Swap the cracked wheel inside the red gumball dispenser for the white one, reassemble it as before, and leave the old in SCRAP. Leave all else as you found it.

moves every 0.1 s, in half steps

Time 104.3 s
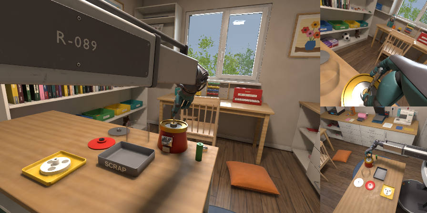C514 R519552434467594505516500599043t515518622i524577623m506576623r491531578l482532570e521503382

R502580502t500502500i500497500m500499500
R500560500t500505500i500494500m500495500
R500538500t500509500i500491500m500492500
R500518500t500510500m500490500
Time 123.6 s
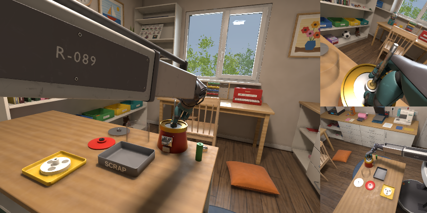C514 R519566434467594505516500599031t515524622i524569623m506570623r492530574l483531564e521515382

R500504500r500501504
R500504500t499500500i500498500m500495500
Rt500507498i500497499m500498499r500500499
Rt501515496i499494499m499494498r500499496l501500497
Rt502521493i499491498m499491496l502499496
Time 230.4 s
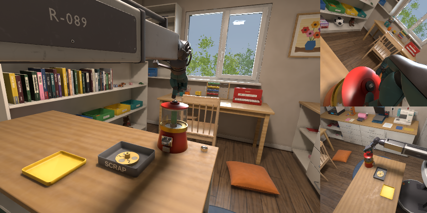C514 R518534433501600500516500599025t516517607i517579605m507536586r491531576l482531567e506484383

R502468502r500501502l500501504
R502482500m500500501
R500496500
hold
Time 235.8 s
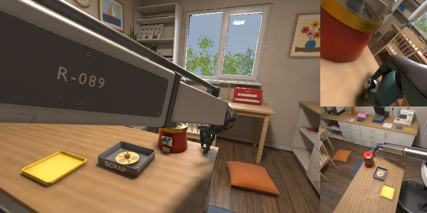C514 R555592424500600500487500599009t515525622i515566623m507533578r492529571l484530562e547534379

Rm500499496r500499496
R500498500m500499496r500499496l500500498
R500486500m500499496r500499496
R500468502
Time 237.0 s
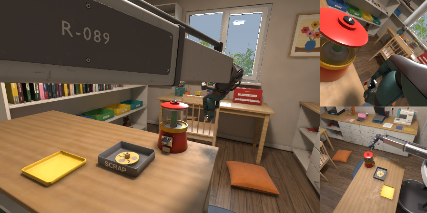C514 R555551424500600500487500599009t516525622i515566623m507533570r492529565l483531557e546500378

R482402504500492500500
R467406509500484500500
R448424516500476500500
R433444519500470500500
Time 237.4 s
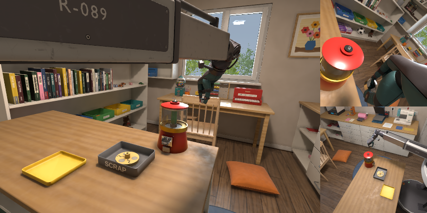C514 R549534426501600500476500597009t516525622i515566623m507533570r492529565l483531557e542484380

R425468521500466502500
R421480522498464502500
R420490520498464500500
R423492522500464500500
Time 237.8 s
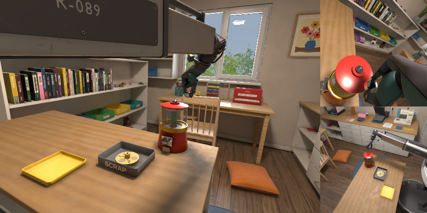C514 R530529430501600500450501587009t516525622i515566623m507533570r492529564l483531557e534479387

R429496520500468502500
R440502518500472502500
R461512511500482502500
R482520504500492500500
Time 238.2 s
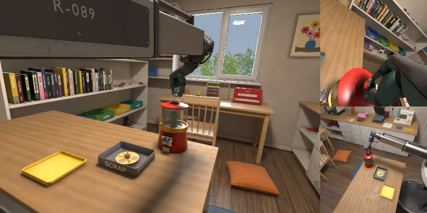C514 R519530433501600500436500577009t516525622i515566623m507533570r492529564l483531557e527480393

R494516501
hold
hold
hold
R502500502498498502500
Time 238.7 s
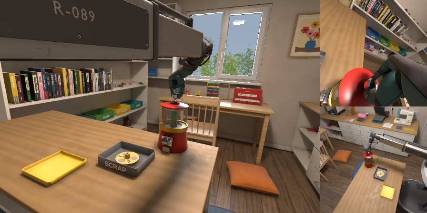C514 R519531434501600500436500577009t516525622i515566623m507533570r492529564l483531557e526481393

R501502504
R501504506
R499506504
R500508502
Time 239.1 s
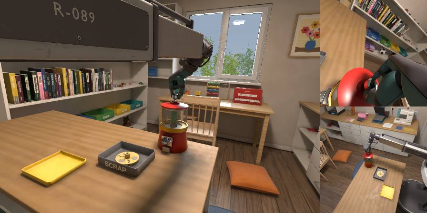C514 R519532434500600500435500576009t516525622i515566623m507533570r492529564l483531557e527482395

R500508500
R502508500
R502510500
R500500500
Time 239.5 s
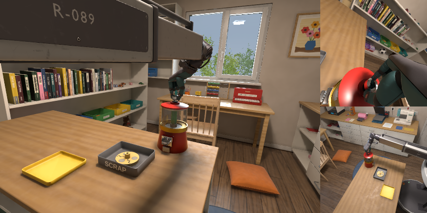C514 R519534434500600500435500576009t516525622i515566623m507533570r492529564l483531557e527483394

R502498500
R502500502
hold
Rt499517495r499500498
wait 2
R502500500500502502500
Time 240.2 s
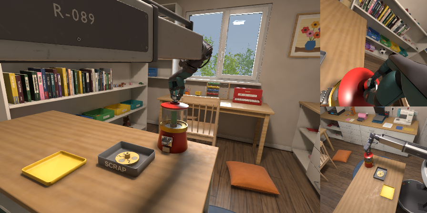C514 R519533434500600500435500576009t516525622i515566623m507533570r492529564l483531557e527483395

R502500500500506502500
R502500500500536500500
R502502500500574500500
R502500500502598500500
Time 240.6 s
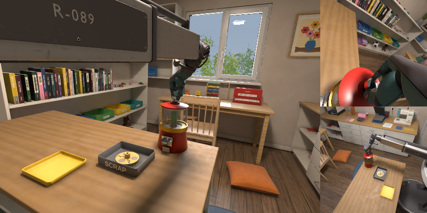C514 R519534434499600499458500591009t515525622i516566623m507533570r492529564l483531557e521483389

R504500499502604500500
R504500499502606500500
R503500497502606500500
R502500498502606498500t503517495
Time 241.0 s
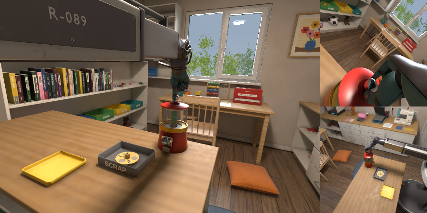C514 R519534434499600500532500595009t515525622i516566623m507533570r492529564l483531557e504484384

R502500498500606498500
R502500498500606500500
R500500498500606500500
R500500498500606498500
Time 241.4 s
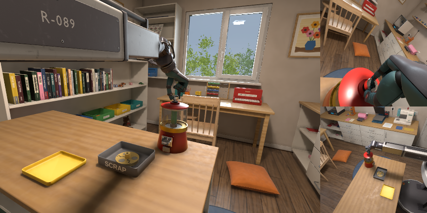C514 R519534434499600501589500546009t516525622i516566623m507533570r492529564l483531557e489484393

R500500498498608498500
R500500498498608500500
R500500500498606500500
R498500500498606500500
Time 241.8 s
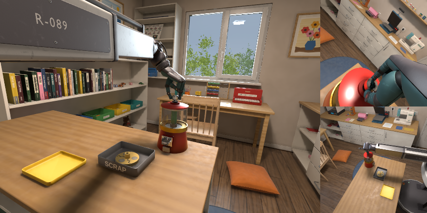C514 R519534433500600502596500471009t516525622i516566623m507533570r492529564l483531557e485483413

R498500500498604500500t501515495i501487497
R498500500496574501500t501507498i501494499r500500499
R498500500496530501500t501500500i501500500r500500501l501500500
R498500500498472502500t501499500i501500500r499500500l499500500
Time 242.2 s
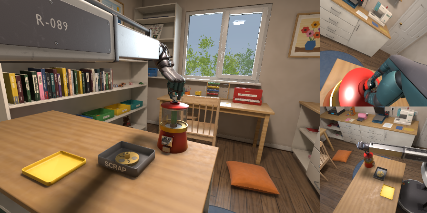C514 R519534434501600501569499428010t515525622i515568623m507533570r492529564l483531557e490483426

R498500500498422502500t500498500i500499500r500500499l499500500
R498500498498394500500i500499500r500500499l501500500
R500500498500386498500t500497500i500499500l501500500
R500500500502384498500t500495500i500504500m500500503r500500502l501500502
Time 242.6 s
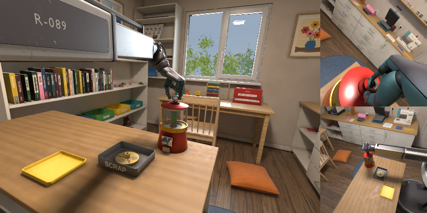C514 R519534433500600500599500486013t516523622i515570623m507533570r492529564l483531556e484484410

R500498500502384500500i500506500m500502505r500501507l500499506
R500498498500386500500t499498500i499506499m500502508r500501505l500500506
R502500498502384500500i499503499m499502511l500501509
R504500499502386500500i500500499r499501503l500501506
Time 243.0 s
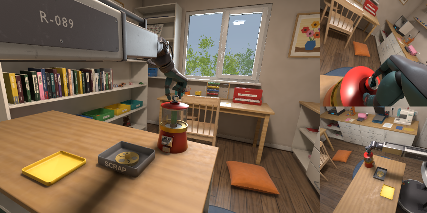C514 R518534433500600499577501564021t515519622i515576623m507535579r492530570l482531563e491484389

R504498499502386500500i500499500m500501504
R504498501502384500500i500499500m500501503r499501503
R506498501502386502500m500501503r500501503l500501502
R506500501500386502500r500501503l500501502
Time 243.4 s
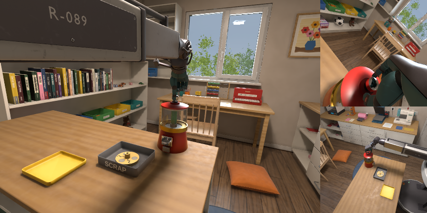C514 R518534433501600499516500599021t515519622i515575623m506536584r491531574l482531567e509484383

R505500503500384502500m500501502r500500503l500501504
R505500503500384502500t500504500i500497500
R505498503498386502500t500507500i500493500m500500501
R504498501498418502500t500507500i500492500
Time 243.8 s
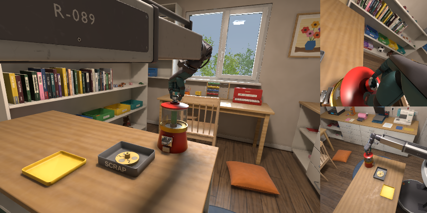C514 R519534433501600500431501572017t515523622i515572623m506537586r491531578l481532570e527483395

Rt500505499i500496500m500499499r500500499l501500500
Rt501507498i502492499m500498496r500499496l501500497
Rt501512496i502487497l502499496
R502500500500502502500m500498496r500499496
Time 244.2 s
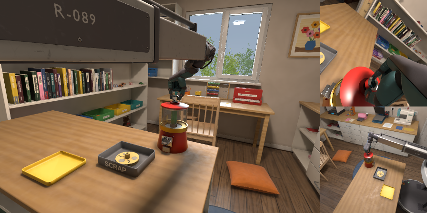C514 R519534433500600500420500561010t515528621i515570623m506535584r491531576l482532568e530483398

R500500500500504502500t501513497i502483497m500498496r500499496l502500496
R500498500500536500500m500498496r500499496l502500496
R500498498500578500500i502484497m500499496r500499496l501499496
R500500498500604500500m500499496r500499496l501499496
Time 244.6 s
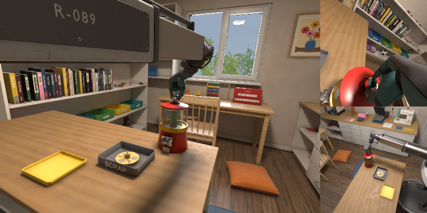C514 R519534434500600500433500574008t515528621i515569623m507533580r492530572l483531563e526484392

R500500498500612500500m500499496r500499496l500499496
R498500498502616500500t503513496m500499496r500499496
R498500500502614500500m500499496r500499496l500500498
R498500500502614500500
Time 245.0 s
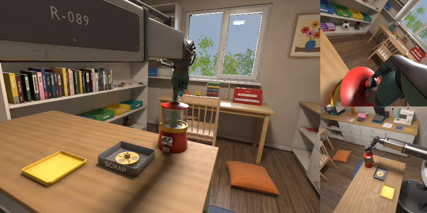C514 R519534433499600499517501599007t514529621i515570623m507532574r492528567l483530558e507484383

R498500500502614498500m500500497r500500497l501501499
R498498502502616498500
R498498502500616498500
R498500502500614498500m500501498r500501498
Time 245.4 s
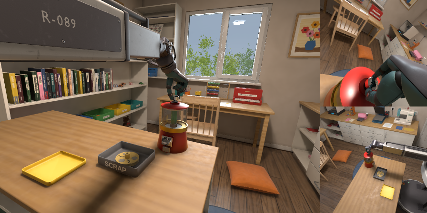C514 R518534433499600501584501554007t515529621i515570623m507532572r492528566l484531557e489484391

R501500504500614498500
R501498504500614498500
R501498504498614500500
R501500504498614500500
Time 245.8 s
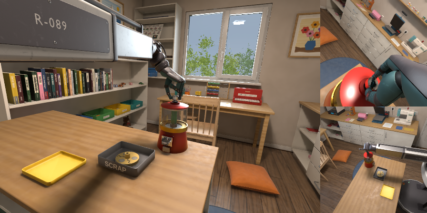C514 R518534434500600502597500475007t515529621i515570623m507533570r492529565l484531557e484484412

R503500503498614500500t503511497i502485498r500500498
R500498502498580500500t501505499i501493499r500500499
R500498502496532501500t500499500i500500499r499500500
R500500500498472500500i500501500r499500500
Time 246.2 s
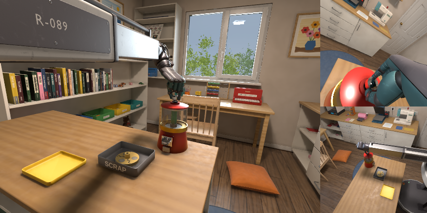C514 R518534434501600501570500428008t515528622i515571623m507533570r492529565l484531557e489484427

R500500500498422500500t500499500r500500499
R500498498498394500500t500499500i500500501r500500499
R500498498500386500500t500498500i500501500
R501500496502384500500t500496500i500503500
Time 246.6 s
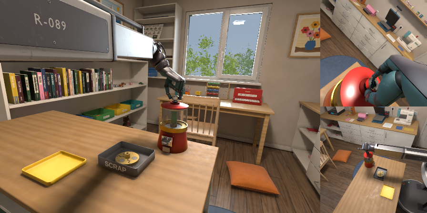C514 R518534434500600500597500476011t515527621i515573623m507533570r492529565l484531557e484484410

R501500496502384498500
R502500498502386498500t500495500m500500506r500501504l499500506
R502500498500386500500i500500499m500501505r500501506l499500505
R503498497500386500500i500499500m500502511l499501509
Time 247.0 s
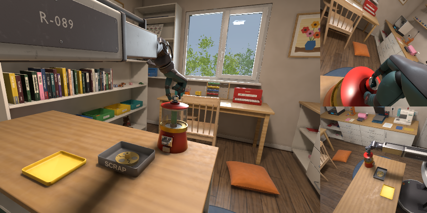C514 R518534433500600499577501563017t515522621i515575623m507533574r492529569l483531561e491484390

R506498499502384502500m500501506r499500503l500500504
R506498501502386502500m500501503r499501503l500501504
R506500501502386502500m499501505r499501503
R504500501502384502500r500501503l500501502
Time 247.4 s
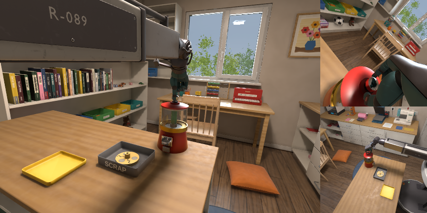C514 R518534433500600499506501600018t515521621i515575623m507534581r491530574l482532566e509484384

R504498501500384502500i500496500m500502506r500501504l500501505
R505498503500386502500t500503500i500491499
R505498503500386502500t500504500
R504500501500416502500i500497500
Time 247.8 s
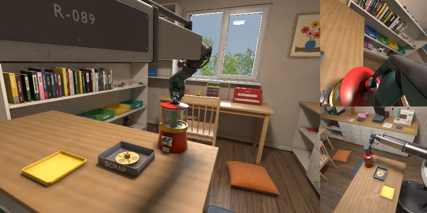C514 R519534433501600500431500572015t515523621i515570623m507536586r491531578l482532570e527484395

R504500499498462502500t500503500i501500500
R502498498498490502500t500503500i501500500
Rt500503501i500499500
Rt500504501
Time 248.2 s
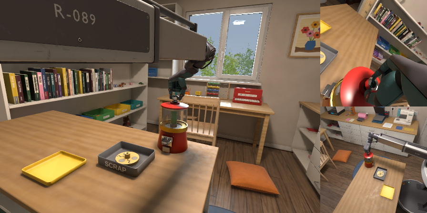C514 R519534433500600500419500559012t515526622i515572623m507536586r491531578l482532570e531484399

Rt501500500i500494500
R500500502500504500500t501505498i501488499m500499499r500500498l501500499
R500500502498508500500t501511496i502482497m500498496r500499496l501499496
R500500502498540500500t501515495i502482496l502499496
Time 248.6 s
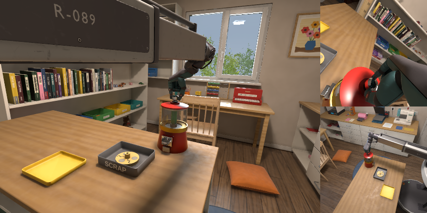C514 R519534434500600500421500561010t515527622i515569623m507535585r491531577l482532569e530484398

R502500500500580500500m500498496r500499496l502499496
R500500498502606500500i502484497m500498496r500499496l501500496
R500500498502612500500m500498496r500499496l501499496
R500500500502616500500m500499496r500499496l501499496
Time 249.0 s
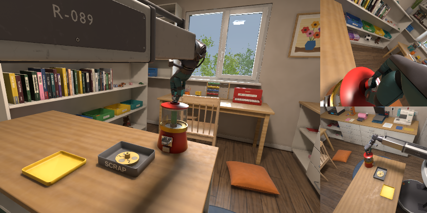C514 R519534433499600499477501597008t514528621i515569623m507533580r492530572l483531563e517484386

R498500500502614500500m500499496r500499496l501500496
R498500500502614500500m500499496r500499496l500500497
R498500500500614498500t503514496m500499496r500499496l500500498
R498498500500614498500m500499496r500499496l500500498
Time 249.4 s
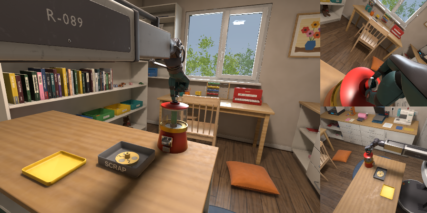C514 R518534434498600500556501583007t514528621i515569623m507532575r492529568l483530559e497484386

R498498500500614498500
R498500502500614498500m500500497r500500497
R498500502500616498500
R498498502500614500500
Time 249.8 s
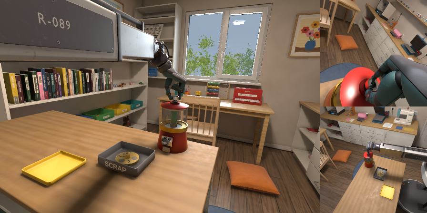C514 R519534434500600501599500515007t514528621i515569623m507532572r492528566l483531557e485484401

R498500502498614500500m500501498r500501497
R498500502496614501500
R499500504496614501500t503512496i502485497r500500498
R499498504498580500500t501506498i501493499m500500501r500500499
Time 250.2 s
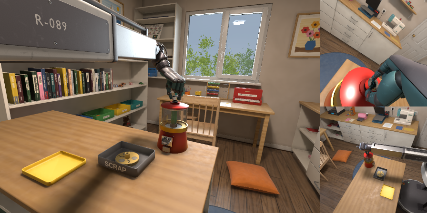C514 R519534434501600501579500438008t514528621i515569623m507533570r492529564l483531556e488484423

R498498502498532500500t500499500i500499500m500499501r500500501
R498500500498472502500i500499500r500500501
R498500500498422502500t500498500i500499500
R498500498498394500500i500499500
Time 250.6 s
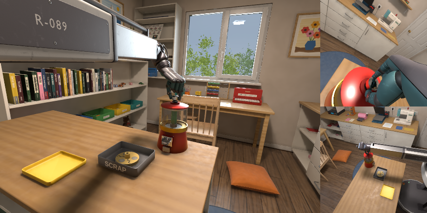C514 R519534434500600501585501447010t514527621i514572623m507532571r492529566l483531557e487484421

R498498498500386498500t500497500i500501500
R498500498500384498500t500494500i500504500m500501503r500500502l500500502
R500500498500384500500t501495501i501505500r499501507l500499505
R502500498500384500500i501503500m499502510l499501507
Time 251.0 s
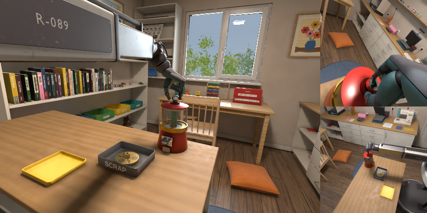C514 R518534434499600500596501527017t514522622i515575623m507532573r492529568l483530559e485484399

R503498497502386500500m499502507r500500505l500500505
R503498497502386500500t501499500i500499500r500501503l499502508
R503500497502386500500m500501503r500501503
R506500499502384500500m500501503r499502504l500502506
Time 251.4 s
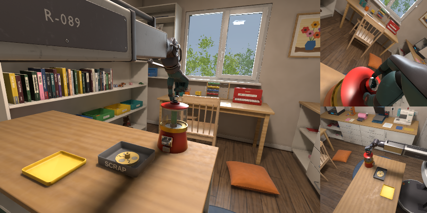C514 R518534434499600499555501584019t515520622i515576623m506534580r492530574l482531566e499484385

R506500501500384500500m500501503l500501502
R504498501500384502500m500501503l500501502
R504498501500384502500t500501500i500496500m500502504
R504500501500384502500t500504500i500490499
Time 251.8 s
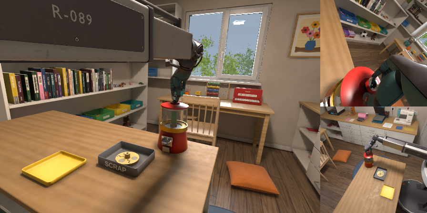C514 R519534433501600499466501594020t515520622i515574623m506536585r491531578l481532570e519484387

R503500503500386502500t500505500m500501502
R503498503500418502500t500505500i500497500
Rt500504500i500501500
R502498498498492502500t500504500
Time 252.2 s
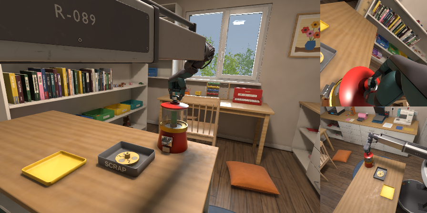C514 R519534434501600500421500561013t515525622i515570623m506537587r491531578l481533570e530483398

R502500498498502502500t500502500i500497500
Rt500506498i501490499m500499499r500500499l501500500
R500500500500504500500t501511496i502484497m500498496r501499496l501499497
R500500500500534500500t502515495i503481496l502499496
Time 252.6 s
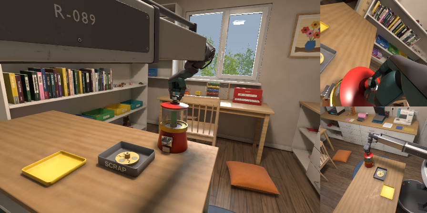C514 R519534434500600500422500562010t515527622i515569623m506536585r491531577l482532569e530484398

R500500500500578500500m500498496r500499496
R500500498500606500500i502484497m500498496r500499496l502500496
R500500498502614500500m500498496r500499496l501499496
R500500498502614500500m500499496r500499496l501499496
